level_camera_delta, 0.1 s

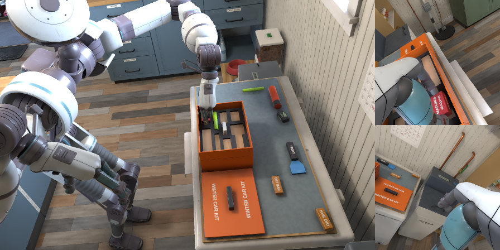R -299 601 427, 0 100 -1, 98 0 -19, 119, tips 21 -14 152, 30 130 154, 6 130 155. L -38 893 976, -7 98 18, -2 -18 98, 30, tips 22 -23 153, 22 -91 155, 9 -55 80. Base. Camera 1018, -9 69 72, 99 13 0

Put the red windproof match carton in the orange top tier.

R500500500t500500500i500500500 L498501501500501493485t500490499i501509499m500500500 B500500500
